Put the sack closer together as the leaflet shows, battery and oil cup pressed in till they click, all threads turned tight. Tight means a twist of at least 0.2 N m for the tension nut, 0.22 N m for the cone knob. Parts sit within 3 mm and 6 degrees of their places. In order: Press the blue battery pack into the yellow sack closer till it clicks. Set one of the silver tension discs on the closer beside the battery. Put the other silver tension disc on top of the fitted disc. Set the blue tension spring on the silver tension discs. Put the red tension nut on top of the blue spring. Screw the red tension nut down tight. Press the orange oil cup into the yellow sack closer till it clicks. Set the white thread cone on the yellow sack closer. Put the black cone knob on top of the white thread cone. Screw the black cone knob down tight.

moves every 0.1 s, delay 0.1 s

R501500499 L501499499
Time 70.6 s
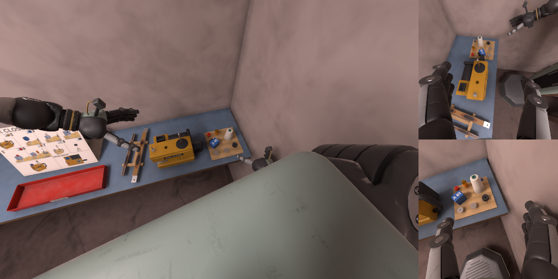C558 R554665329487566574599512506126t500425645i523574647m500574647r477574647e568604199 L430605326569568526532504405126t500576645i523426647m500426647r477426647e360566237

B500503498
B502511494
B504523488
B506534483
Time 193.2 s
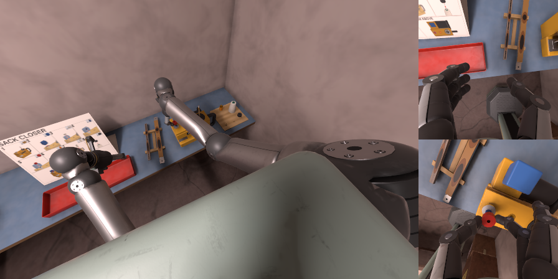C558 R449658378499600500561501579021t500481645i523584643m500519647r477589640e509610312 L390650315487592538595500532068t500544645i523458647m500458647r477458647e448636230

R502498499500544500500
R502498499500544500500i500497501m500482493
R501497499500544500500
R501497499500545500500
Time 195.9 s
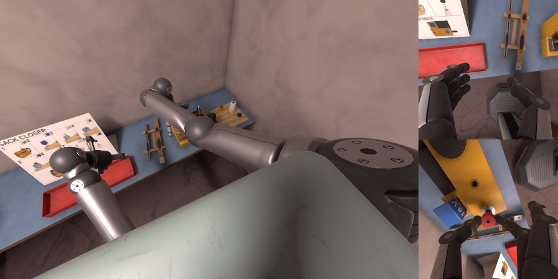C558 R449658378501600500514500401020t500480645i523578645m500518646r477589640e493592315 L390650316487592538595500532068t500544645i523458647m500458647r477458647e448636230

R500497499500483500500t500499500m500501500e511514501
R501497499500469500500e520523501
R502498499500456500500t500499500m500500499
R503499499500448500500t500498500m500500499e519521498
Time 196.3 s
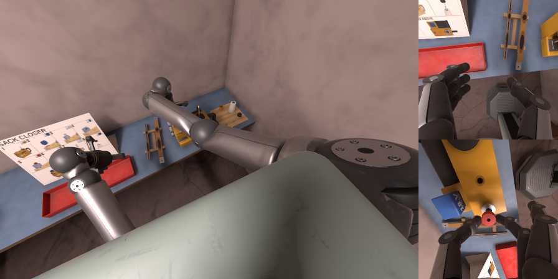C558 R449658378501600500538500407024t500479645i523578645m500521647r477589640e498597316 L390650316487592538595500532068t500544645i523458647m500458647r477458647e448636230

R502499499499445500500t500495500m500503500
R502499499499445500500t500495500i500511494m500504500r500506495
R501499499499444501500i500517490m500504500r500507495
R502499499499444501500i500518488r500508494
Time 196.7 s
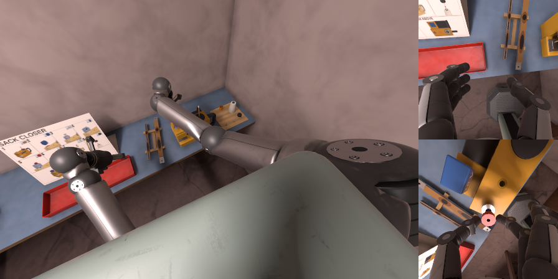C558 R449658378502600500594498465030t500475645i523580645m500523647r477589640e505605315 L390650316487592538595500532068t500544645i523458647m500458647r477458647e447636230

R501499499500444500500i500513491r500509493
R501499499500444500500i500510493
R501499499499445500500i500506495
R502499499499445500500i500503497r500503497
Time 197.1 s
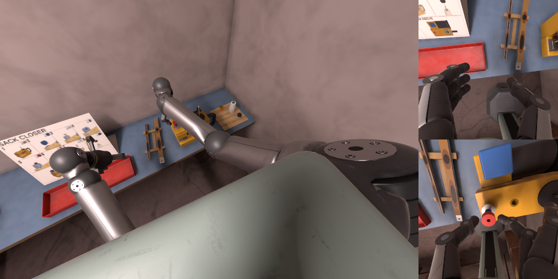C558 R449657378501600500588499548034t500474645i523599632m500525646r477599632e508609313 L390650316487592538595500532068t500544645i523458647m500458647r477458647e447636230

R501499499500444500500i500502498r500502498
R501499499500445500500r500502498
R501499498499445500500r500504497
R501499498499444500500
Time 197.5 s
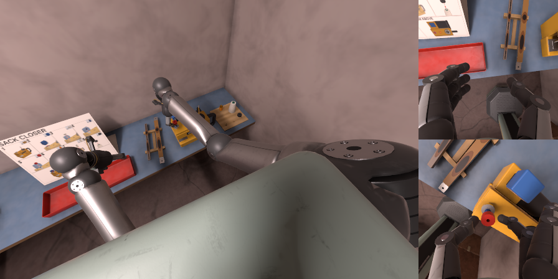C558 R449657378502600500522499597034t500474645i523600632m500525646r477600632e509611312 L390650316487592538595500532068t500544645i523458647m500458647r477458647e447636230

R501499499499444500500r500502498
R501499499500444500500i500503497
R501499499500445500500
R502500499499445500500
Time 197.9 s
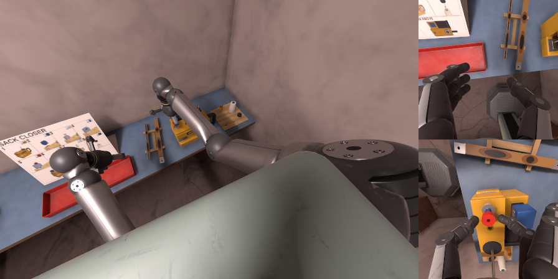C558 R449657378501600500441500581034t500474645i523601631m500525646r477603629e509611312 L390650316487592538595500532068t500544645i523458647m500458647r477458647e447636230

R502499499499445499500
R501499499500445499500
R501499500500445500500
R501499499499444500500
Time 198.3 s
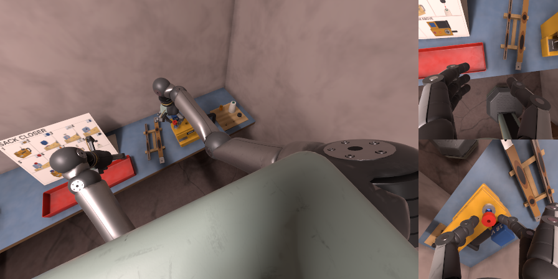C558 R449658378501600501400501509034t500474645i523601631m500525646r477603629e507609313 L390650316487592538595500532068t500544645i523458647m500458647r477458647e447636230

R501498499499444500500
R501498499499445500500
R501499499500445500500
R501499499500445500500
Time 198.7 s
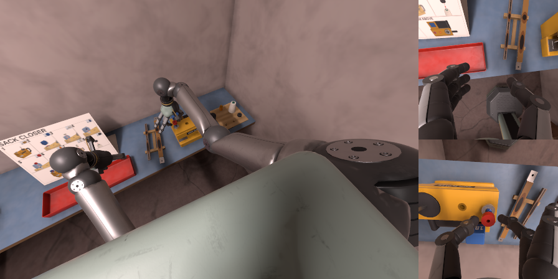C558 R449658378501600500428501431034t500474645i523601631m500525646r477603629e506604317 L390650316487592538595500532068t500544645i523458647m500458647r477458647e447636230

R501499499500445499500
R502498499499444499500
R503498498499445499500e501489510
R502498498500447500500e501498502
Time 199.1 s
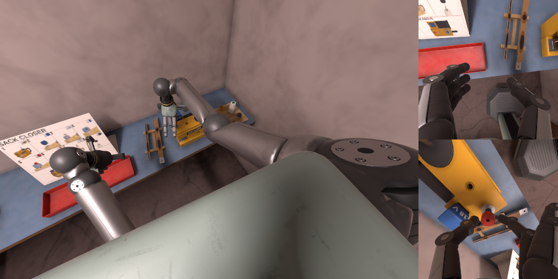C558 R449658378501600500504500400034t500474645i523601631m500525646r477603629e506596325 L390650316487592538595500532068t500544645i523458647m500458647r477458647e447636230

R501499498500458500500e501499502
R502498498500472500500e501497503
R502499498500487500500
R501498499500496500500
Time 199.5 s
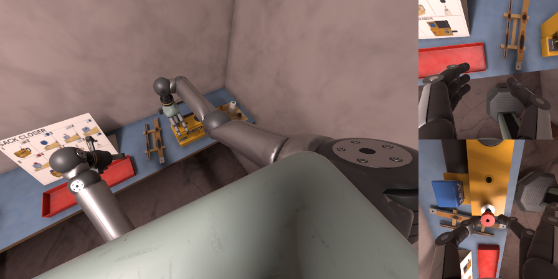C558 R449658378500600500563500422034t500474645i523601631m500525646r477603629e506595325 L390650316487592538595500532068t500544645i523458647m500458647r477458647e447636230

hold
hold
hold
hold
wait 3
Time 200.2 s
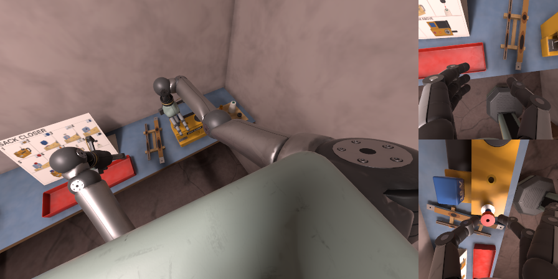C558 R449658378500600500566500425034t500474645i523601631m500525646r477603629e506595325 L390650316487592538595500532068t500544645i523458647m500458647r477458647e447636230

R502499498t500504500i500502498m500497500
R502499498500501500500t500505500m500495500
R502499498500503500500t500505500
R502499498500505500500t500505500m500495500
R502499498500513500500t500500499m500495500
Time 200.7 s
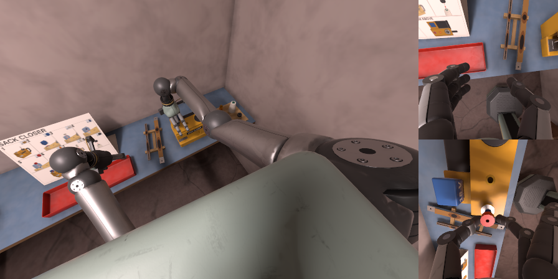C558 R449658378501600500563500422027t500477645i523600632m500521646r477603629e506595325 L390650316487592538595500532068t500544645i523458647m500458647r477458647e447636230

R502499498500526501500t500500499m500495500
R502499498500535501500t500503499m500497499
R501499498500540500500t500508498i500501499m500492497r500497503
R501499498500543500500t500512497i500497502m500487495r500494505
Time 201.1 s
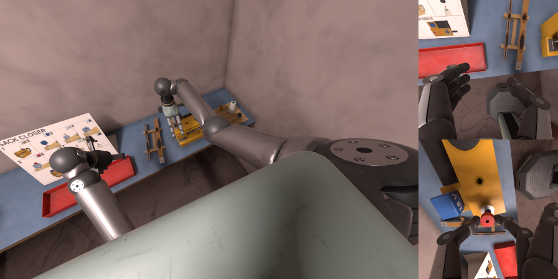C558 R449658378500600500526500403023t500477645i523600632m500518647r477603629e506599322 L390650316487592538595500532068t500544645i523458647m500458647r477458647e447636230

R502499499501544500500t500512496i500494504m500486494r500494505
R502499499501543500500t500512496i500494505r500494505
R502498498500543500500i500496503m500485494r500494505
R502498498500543501500t500511497r500494505
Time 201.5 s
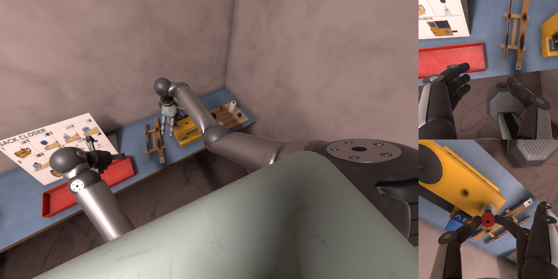C558 R449658378500600500460500408020t500480644i523591639m500517646r477596635e506604317 L390650316487592538595500532068t500544645i523458647m500458647r477458647e448636230

R502499499500543501500i500498501r500493505
R502499499500544500500
R502498499501543500500
R502499499501543500500i500496502r500498501
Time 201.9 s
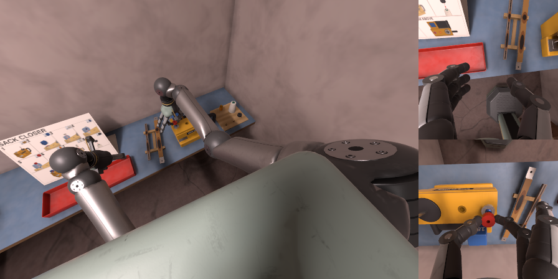C558 R449658378500600500412500452020t500480645i523589640m500518646r477589640e507608313 L390650315487592538595500532068t500544645i523458647m500458647r477458647e448636230

R502499499500543500500
R502499499500543500500t500509497i500495503r500498501
R502499499501543500500i500495502r500497502
R502498499501543500500
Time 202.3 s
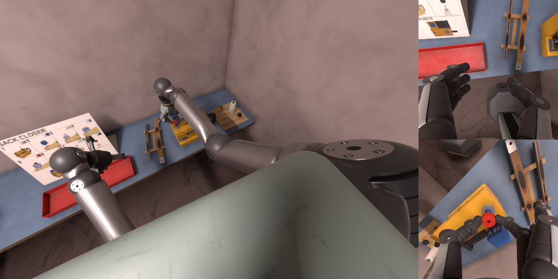C558 R449658378500600500401500517020t500481645i523584642m500518646r477587641e508611312 L390650315487592538595500532068t500544645i523458647m500458647r477458647e448636230

R502499499500543500500
R502499499500544500500i500496502r500499500
R502498499501543500500
R502498499501543500500
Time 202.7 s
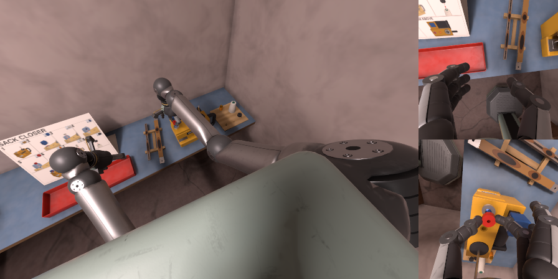C558 R449658378501600500433500574020t500481645i523580644m500519646r477584643e509612311 L390650315487592538595500532068t500544645i523458647m500458647r477458647e448636230

R502499499500543500500r500497501
R502498499500543500500
R502498499500544500500r500495502
R502498499501543500500r500495502
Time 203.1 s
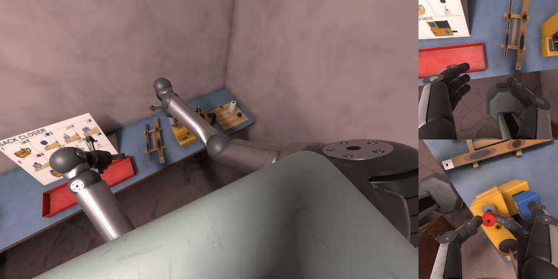C558 R449658378501600500493500600020t500481645i523578645m500519646r477582643e509611312 L390650315487592538595500532068t500544645i523458647m500458647r477458647e448636230

R502498499501543500500
R502498499500543500500
R502498499500543500500
R502498499500543500500
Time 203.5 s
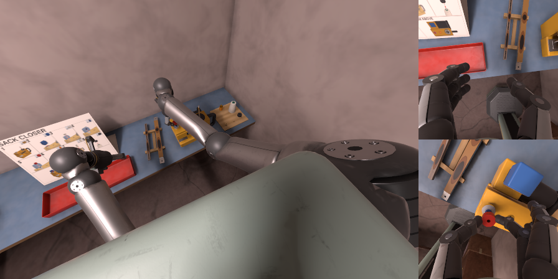C558 R449658378500600500556500583020t500481645i523578645m500519646r477578645e509610313 L390650315487592538595500532068t500544645i523458647m500458647r477458647e448636230

R502498499500543500500
R502498499501543500500
R501498499501543500500
R501498499500543500500
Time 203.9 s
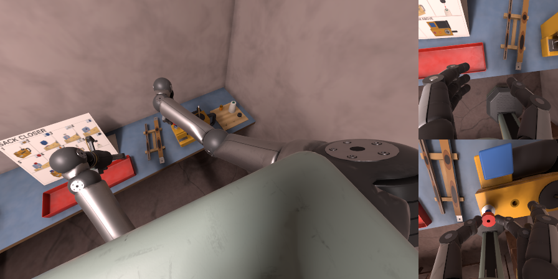C558 R449658378500600500595500531020t500481645i523578645m500518646r477577645e506607314 L390650315487592538595500532068t500544645i523458647m500458647r477458647e448636230

R501498499500544500500
R501498499500544500500
R501498499500543500500
R501498499500543500500
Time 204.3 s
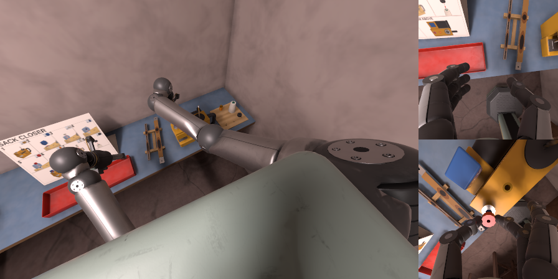C558 R449658378500600500594500465020t500481645i523578645m500518646r477577645e502602315 L390650315487592538595500532068t500544645i523458647m500458647r477458647e447636230

R501498499500543500500
R501498499500543500500
R501498498500543500500
R501497499500541500500e490487500
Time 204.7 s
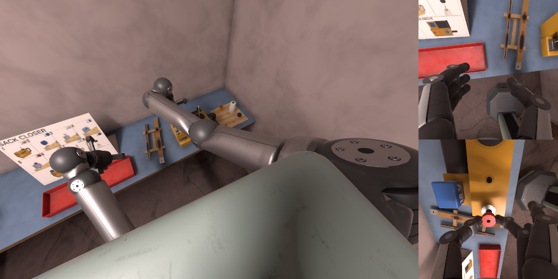C558 R449658378500600500552500415020t500481645i523578645m500518646r477577645e496595316 L390650316487592538595500532068t500544645i523458647m500458647r477458647e447636230

R501498499500534499500
R501498499500523499500e496495500
R500497499500512500500
hold
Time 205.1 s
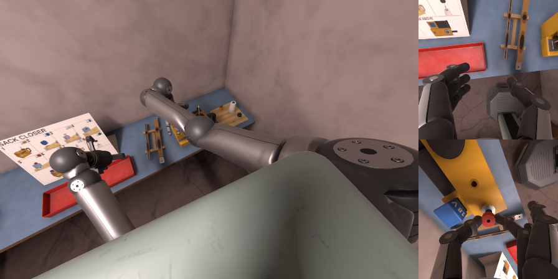C558 R449658378501600500509500400020t500481645i523578645m500518646r477577645e493592316 L390650316487592538595500532068t500544645i523458647m500458647r477458647e447636230

hold
R501498499501498500500t500506498m500488496
R500498499501495500500t500502499m500496499e503504500
R500497499500483500500t500499500m500501500e511513501
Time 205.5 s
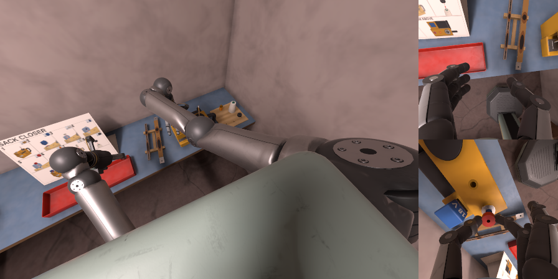C558 R449658378500600500509500400020t500481645i523578645m500518646r477577645e493592315 L390650316487592538595500532068t500544645i523458647m500458647r477458647e447636230

R501497499500468500500e520522501
R502499499500455500500t500499500m500501500e522525500
R503499499500446500500t500499500
R503499499500442500500t500497500m500502500
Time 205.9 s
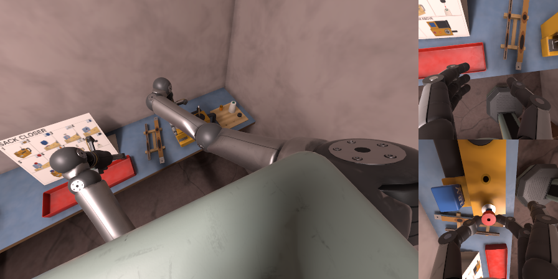C558 R449658378500600500558500419025t500479645i523578645m500521647r477577645e500600316 L390650316487592538595500532068t500544645i523458647m500458647r477458647e448636230

R502498499500443500500t500494500i500509495m500504500r500509495
R501499499500444500500t500495500i500515491r500517491
R501500499500443501500i500519488
R501499499500444501500i500516490r500513492
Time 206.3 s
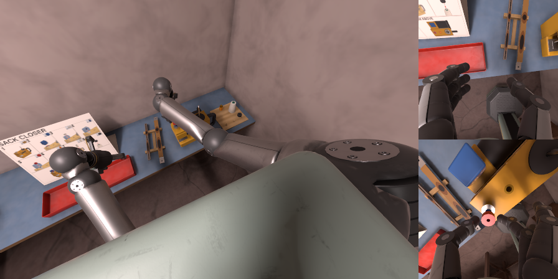C558 R449658378501600500600499493033t500474645i523587640m500524647r477589639e506607315 L390649316487592538595500532068t500544645i523458647m500458647r477458647e447636230

R502499499500444500500i500511492r500510492
R501499499500444500500i500506495
R501499499500443500500i500503497r500504496
R501499499500443500500
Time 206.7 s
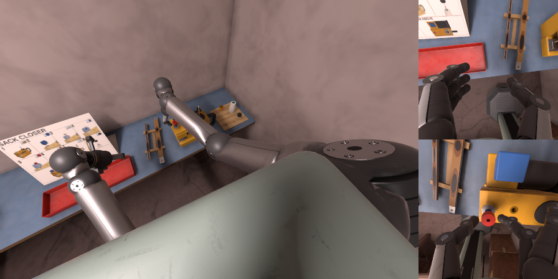C558 R449658378500600500570500572034t500473645i523601631m500525647r477598633e509610313 L390649316487592538595500532068t500544645i523458647m500458647r477458647e447636230

R501499499500443500500
R501499499499443500500
R501499499499443500500i500501500
R501499499500444500500
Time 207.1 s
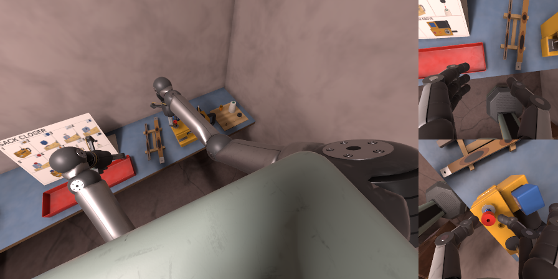C558 R449657378501600499490501599034t500473645i523602629m500525647r477598633e509611312 L390649316487592538595500532068t500544645i523458647m500458647r477458647e447636230

R501499499500443500500
R502499499500443500500
R502499499500444500500
R501499499500443500500
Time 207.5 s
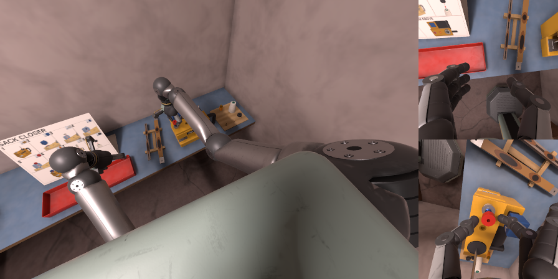C558 R449658378501600500417501556034t500473645i523603629m500525647r477598633e508610312 L390649316487592538595500532068t500544645i523458647m500458647r477458647e447636230

R501499499500443499500
R501499499500443499500
R501499499499443500500
R501498499499444500500e497483515
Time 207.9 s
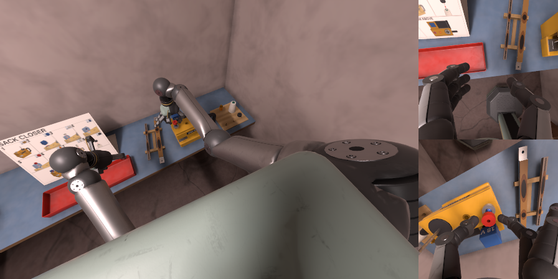C558 R449658378501600500404501472034t500473645i523603629m500525647r477598633e507607314 L390649316487592538595500532068t500544645i523458647m500458647r477458647e447636230

R501499498500444499500
R501499499500444500500
R501499499499443500500
R502498499499444499500
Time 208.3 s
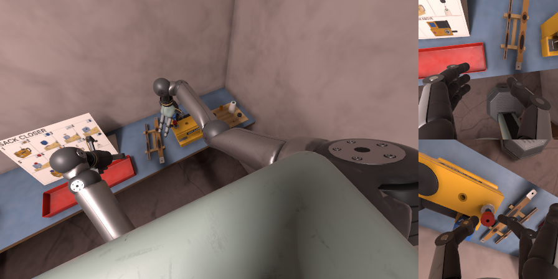C558 R449658378501600501459501409034t500473645i523603629m500525647r477598633e506601320 L390650316487592538595500532068t500544645i523458647m500458647r477458647e447636230

R503498498500443499500e502487512
R502498498500444500500e501498503
R501499498499445500500e501500501
R501498498500457500500e501500500
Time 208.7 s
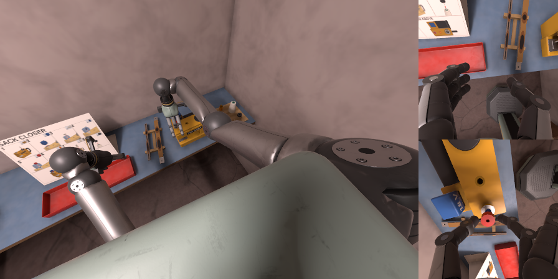C558 R449658378500600501543500410034t500473645i523603629m500525647r477598633e506596324 L390650315487592538595500532068t500544645i523458647m500458647r477458647e447636230

R502499498500472500500e501501499
R502499498500486500500
R501499499500496500500
hold
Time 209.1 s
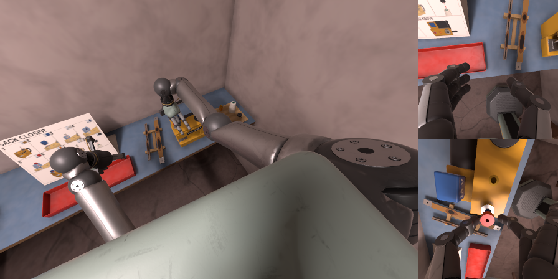C558 R449658378500600500572500431034t500473645i523603629m500525647r477598633e506597324 L390650316487592538595500532068t500544645i523458647m500458647r477458647e447636230

hold
R502498498
hold
hold
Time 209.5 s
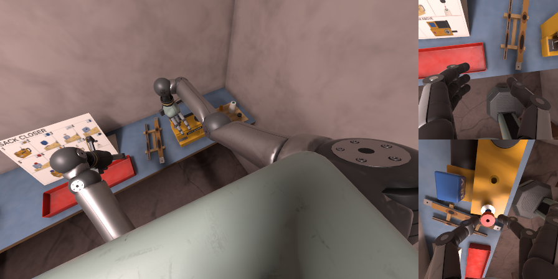C558 R449658378500600500572500431034t500473645i523603629m500525647r477598633e506597324 L390650316487592538595500532068t500544645i523458647m500458647r477458647e448636230

hold
Rt500504500m500496500r500505496
R502499498500501500500t500505500m500494500
R502500498500503500500t500505500
R502500499500505500500t500505500m500494500
R502499499500513500500t500501500m500494500
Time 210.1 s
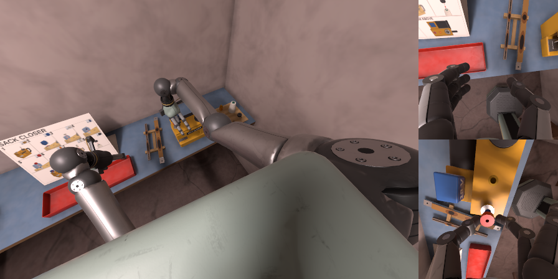C558 R449658378500600500571500429026t500477645i523603629m500521647r477601631e506597324 L390650316487592538595500532068t500544645i523458647m500458647r477458647e448636230

R502498498500525500500m500494500
R501498498501536500500t500505498i500499501m500493497r500501499
R501499499501542500500t500513495i500496503m500483492r500498502
R502499499500544501500t500520492i500494505m500474487r500495504
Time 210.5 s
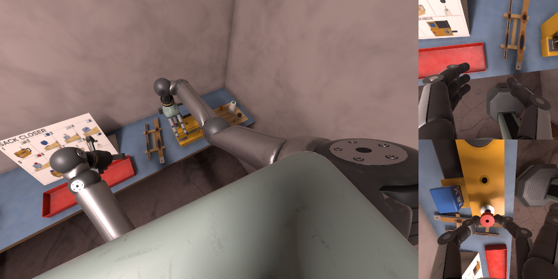C558 R449658378501600500542500409023t500477645i523603629m500517647r477601630e506600321 L390650316487592538595500532068t500544645i523458647m500458647r477458647e448636230

R502498499500545501500t500520492i500494505m500473486r500492506
R502498499501545500500t500520492i500494505r500493506
R502498499501545500500i500494505r500493505
R502498499500545501500i500493505m500473487r500493504
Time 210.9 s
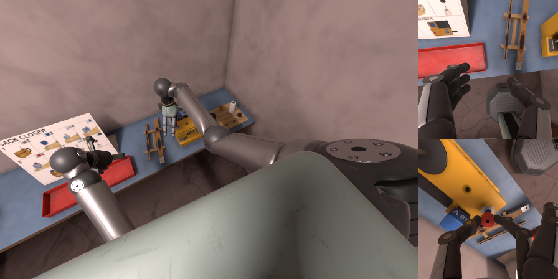C558 R449658378501600500475500403019t500480644i523596635m500517646r477594636e507606316 L390650315487592538595500532068t500544645i523458647m500458647r477458647e448636230

R502498499500544501500i500494504r500494504
R502498499501545500500r500494504
R502498499501545500500i500496502r500493504
R503498499500545500500i500496502m500472486r500496502
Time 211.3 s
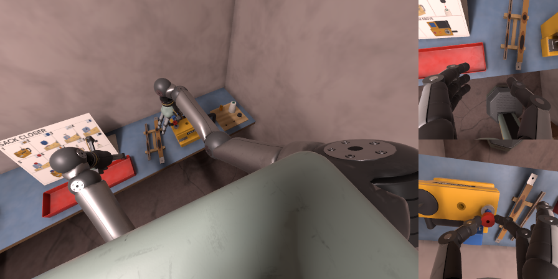C558 R449658378500600500419500442019t500480644i523589640m500517646r477587641e508609313 L390650315487592538595500532068t500544645i523458647m500458647r477458647e448636230

R502498499500544500500i500495503
R502498499500544500500t500518493i500495503r500498501
R502498499501545500500
R502498499501545500500
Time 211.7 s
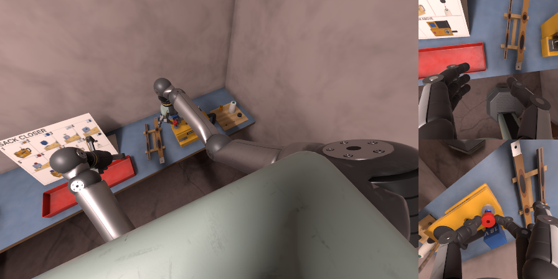C558 R449658378500600499400500506019t500480644i523584643m500517646r477583643e509611311 L390650315487592538595500532068t500544645i523458647m500458647r477458647e448636230

R503498499500545500500
R502498499500545501500
R502498499501544500500
R502497499501545500500
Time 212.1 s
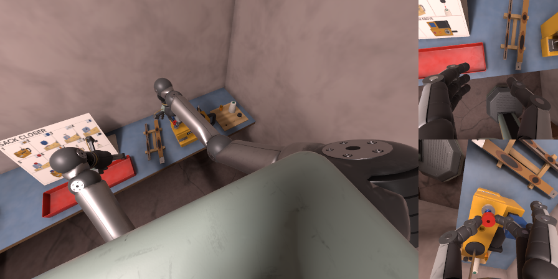C558 R449659378500600499427500568019t500481644i523582644m500518647r477581644e510612311 L390650315487592538595500532068t500544645i523458647m500458647r477458647e448636230

R502498499500545500500
R502498499500545500500
R502497499500544500500
R502497499500538500500
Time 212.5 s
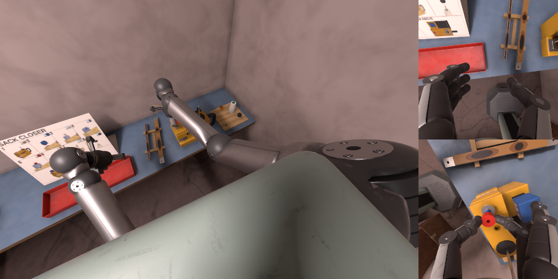C558 R449659378500600500488500599019t500481644i523582644m500518647r477581644e509611312 L390650315487592538595500532068t500544645i523458647m500458647r477458647e448636230

R502498499500530500500
R502497499500527500500
R501497499500526500500
R501497499500526500500
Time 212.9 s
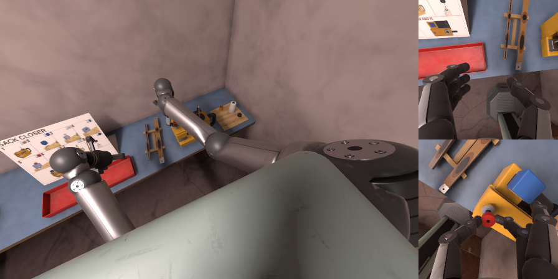C558 R449658378500600500538500593019t500481644i523582644m500518647r477581644e508610313 L390650315487592538595500532068t500544645i523458647m500458647r477458647e448636230

R502497499501526500500
R501497499500526500500
R501497499500526500500
R501497499500526500500
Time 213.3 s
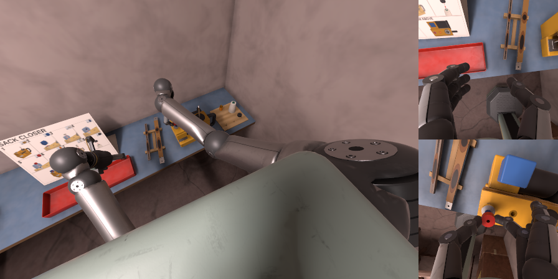C558 R449659378500600500571500570020t500481645i523582644m500518647r477581644e507608313 L390650315487592538595500532068t500544645i523458647m500458647r477458647e448636230

R501497499500526500500
R501498499500526500500
R501497499501527501500
R502497499501526501500
